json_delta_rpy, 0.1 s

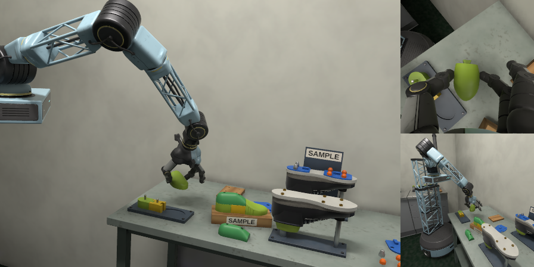R 677 -46 109, -7 49 -87, 97 22 4, 54, tips 0 -41 175, 30 95 176, 0 37 177, -30 94 176. Camera 316 -1562 629, 27 94 -21, 96 -26 7

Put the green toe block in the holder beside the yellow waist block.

{"arm": {"position": {"x": -6.3, "y": -13.7, "z": 1.2}, "rotation": {"roll": 0.1, "pitch": 0.0, "yaw": 5.5}, "grip": 0.26}}
